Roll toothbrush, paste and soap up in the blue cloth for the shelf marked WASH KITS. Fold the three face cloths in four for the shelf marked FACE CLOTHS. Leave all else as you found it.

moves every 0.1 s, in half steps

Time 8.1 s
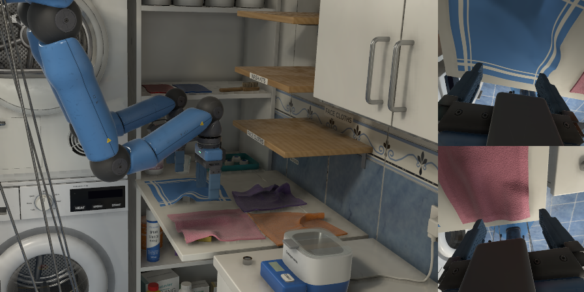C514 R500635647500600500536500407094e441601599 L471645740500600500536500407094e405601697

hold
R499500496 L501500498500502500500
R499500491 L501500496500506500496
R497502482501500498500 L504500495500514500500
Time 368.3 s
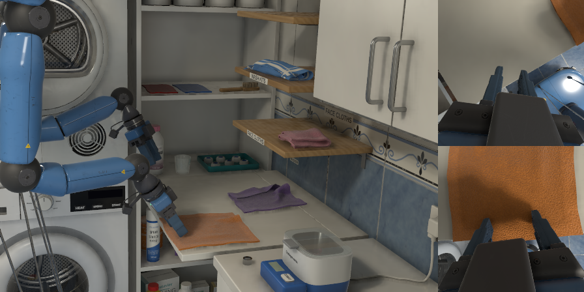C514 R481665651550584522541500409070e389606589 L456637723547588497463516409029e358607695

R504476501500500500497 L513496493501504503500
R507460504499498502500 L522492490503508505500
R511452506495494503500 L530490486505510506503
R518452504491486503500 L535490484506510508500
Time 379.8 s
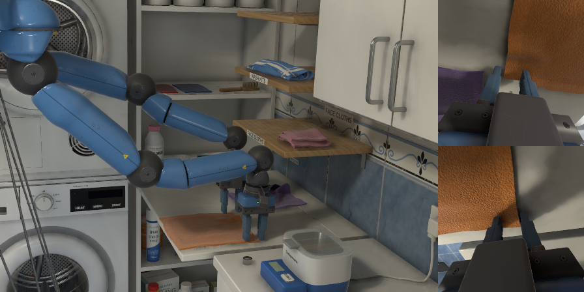C514 R533667641497600499595503532034e460610616 L519664688499600498405499468035e447572692

L509500499490498499500
L509498499489498496500e486542512
L506496500487500496500e483548515
L501494498484500497500
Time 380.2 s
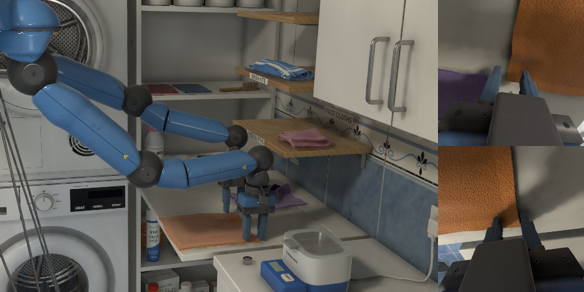C514 R533667641497600499595503532034e460610616 L520664687501599489406497467035e443582695

L497490497484500497500
L495488496487502496500
L494490498489502496500
L494492498490502497500
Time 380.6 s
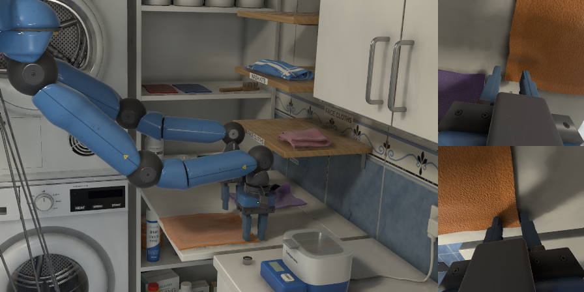C514 R533667641497600499595503532034e460610616 L520662687503598479405496468035e439592698

L494494498492502498500
L496498499
hold
hold
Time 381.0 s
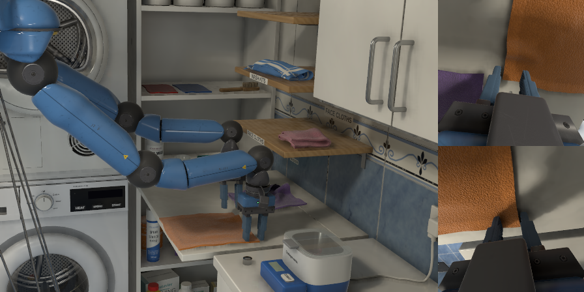C514 R533667641497600499595503532034e460610616 L519661687504597476405496469035e437594699

L500500500500500500471
hold
L500502500500500500475
L500506500
L500510500
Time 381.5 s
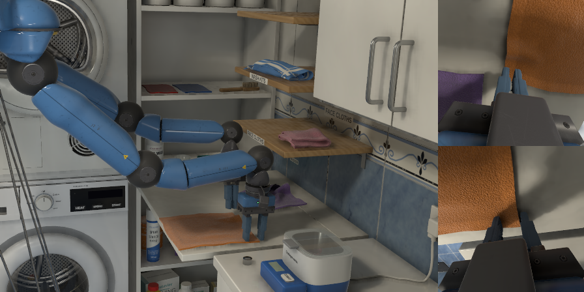C514 R533667641497600499595503532034e460610616 L519662687504597476405496469002e437594699

L500510500501500498515
L500510500501500498522
L498512499
L498512499500500500529
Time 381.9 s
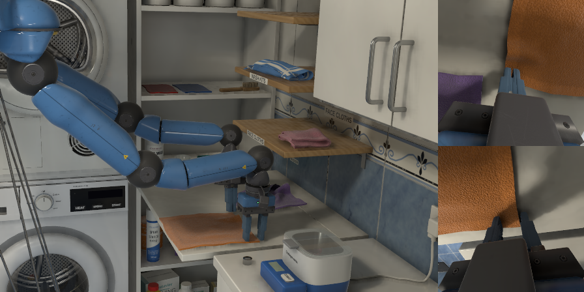C514 R533667641497600499595503532034e460610616 L519664687505597476405497469009e437594698

L501510498
L503510499500500500510
L500508500
L500504500
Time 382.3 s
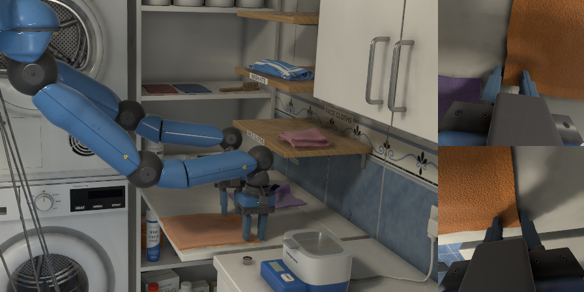C514 R533667641497600499595503532034e460610616 L519666687504597476405497469033e438593698

L500504500
hold
hold
R500500500500500500490
R500502500500500500490
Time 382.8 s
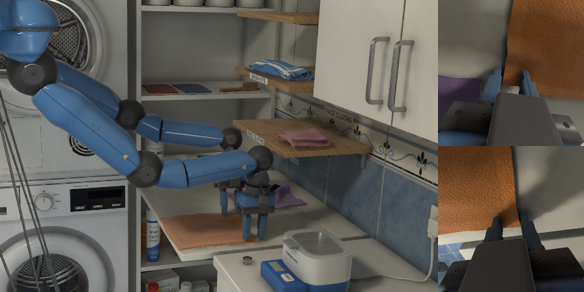C514 R533667641497600499595503532034e460610616 L519666687505597476405497469033e438592698

R500502500500500500490
R500502500 L500504500
R500504500500500500490
R502504501500500500490
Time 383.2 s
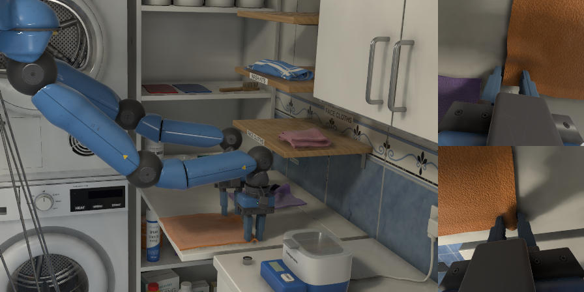C514 R533667641497600499595503532024e460610616 L519666687505597476405497469033e438592698

R502502501500500500490
R500504500500500500490
L500506500
hold
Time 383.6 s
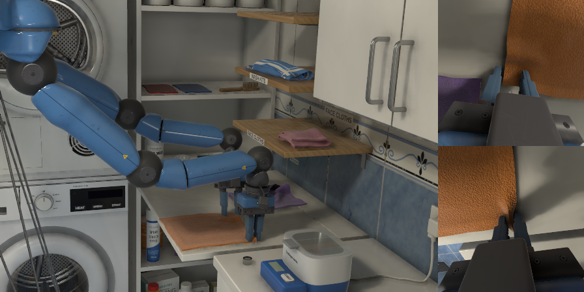C514 R533667641497600499595503532014e460610616 L519666687505597476405497469033e438592698

R502504501500500500493 L500504500
R502506501500500500493
R502506501500500500493
hold
L501506498
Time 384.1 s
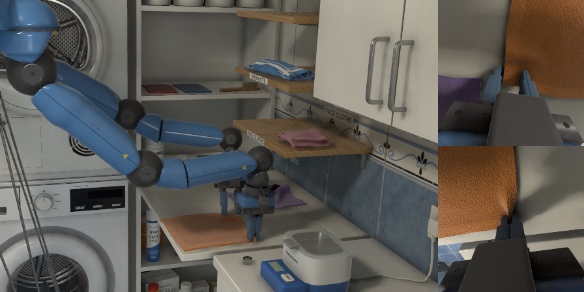C514 R533667641496600499595504532006e460610616 L519666687505597476405497469033e438592698

hold
hold
L500504500
hold
L500506500
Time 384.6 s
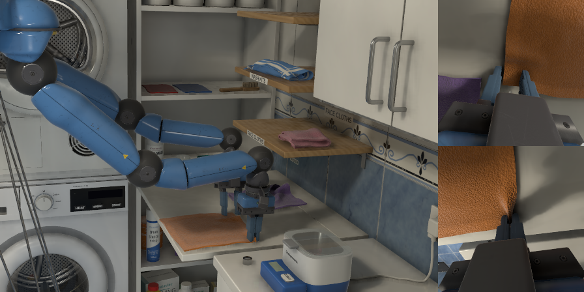C514 R533667641496600499595504532006e460610616 L519666687505597476405497469033e438592698

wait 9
R502508501
hold
R502506501
hold
L501506498
hold
hold
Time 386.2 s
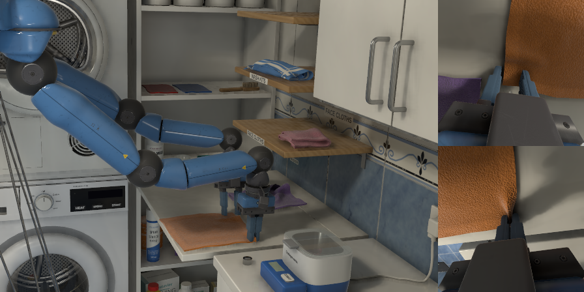C514 R533667641496600499595504532006e460610616 L519666687505597476405497469033e439592698

hold
hold
R502508501 L500506500
hold
hold
R502506501
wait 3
R500508500
hold
R502506501
hold
R502508501
hold
hold
R502506501
hold
hold
R500508500
L500506500500500500496
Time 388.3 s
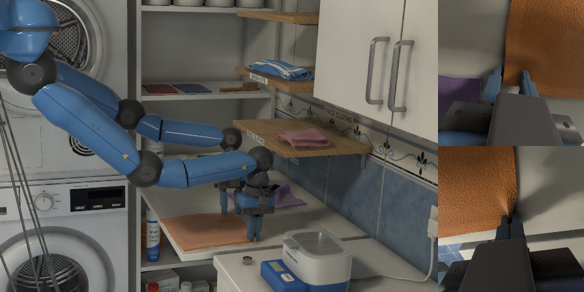C514 R533667641497600499595503532006e460610616 L519666687505597476405497469033e439592698

R500506500 L499506497
R498506499 L497506497500500500492
R496506499 L494506498
R494506498 L496506499500500500495
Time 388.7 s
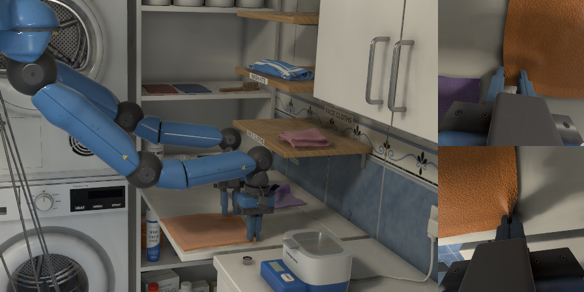C514 R533667641497600499595503532006e459610616 L518666686505597476405497469021e437594698

R494506498 L496506499
R494506498 L496506499500500500496
L494506498
R494506498 L494506498500500500495
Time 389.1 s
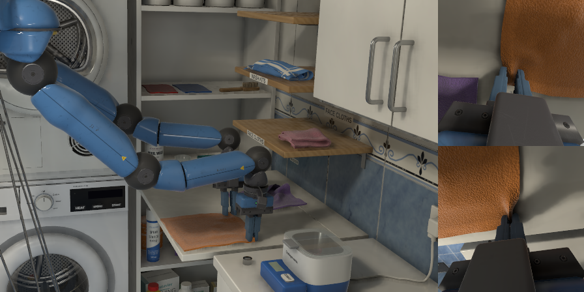C514 R532667641497600499595503532006e459611616 L517666686505597476405497469012e436596698

R495508496 L495506496
R495508496 L497506497500500500497
R494506498 L494506498
R494506498 L494506498499500502497
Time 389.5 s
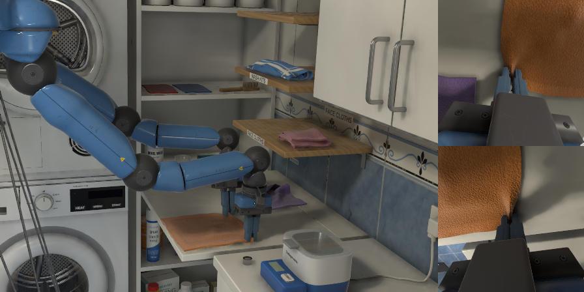C514 R531667640497600500595503532006e458612615 L517666686505597476405498469008e435598698

R495508496 L494506498
R495506496
R494506498 L495506496
R494506498
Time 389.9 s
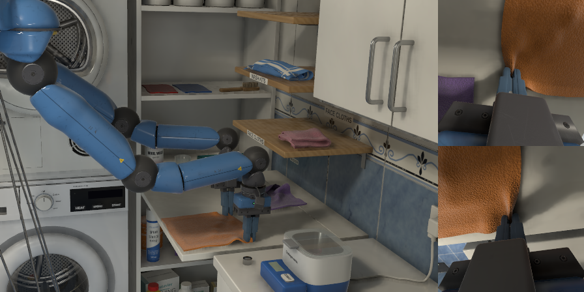C514 R531667640497600500595503532006e457613615 L516666686505597476405497469004e434599698

L496504499502500501490
hold
L498506499
R498504499
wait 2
R498498499500500500500 L496500499500498500500
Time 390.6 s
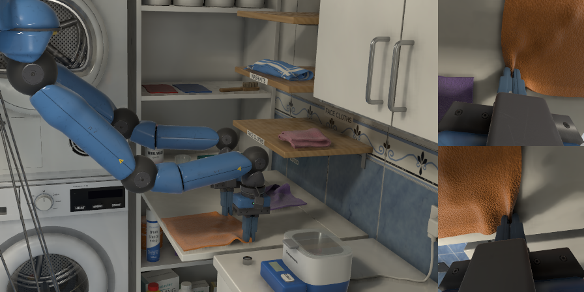C514 R530667640497600499595503532006e457613615 L516666685505597476405497469004e434599698

R495490496501498498500 L492492498501498498500
R491480495502498494500 L489480496502496494500
R489470496502498492500 L485470495502494492500
R483464495502496492500 L479468493503494490500
